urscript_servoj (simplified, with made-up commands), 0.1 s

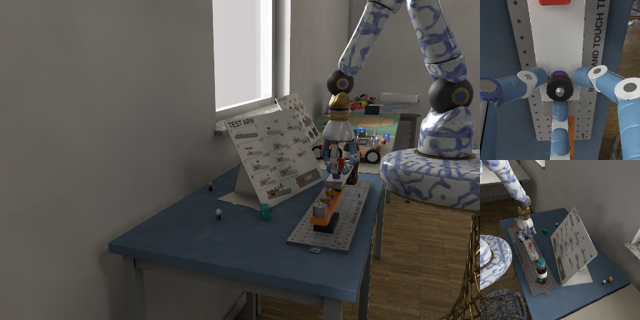R joints -25 17 -4 137 3 26 -129, 344 115 132, 0 0 -100, -85 53 0, 31, tips 0 -23 147, 20 12 147, -20 12 147. Torso joints 586. Base. Camera 154 1279 445, 38 -89 -24, -92 -39 -2
servoj([-0.4404, 0.2939, -0.0642, 2.3941, 0.0482, 0.4562, -2.2495])
rq_move(200)
set_thumb([0.000, -0.023, 0.147])
set_index([0.020, 0.012, 0.147])
set_middle([-0.020, 0.012, 0.147])
set_torso([0.586])
set_base([0.000, 0.000, 0.0000])

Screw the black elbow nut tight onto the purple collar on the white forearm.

servoj([-0.4456, 0.2914, -0.0691, 2.3940, 0.0505, 0.4589, -2.2336])
rq_move(207)
set_thumb([0.000, -0.020, 0.147])
set_index([0.017, 0.010, 0.147])
set_middle([-0.018, 0.010, 0.147])
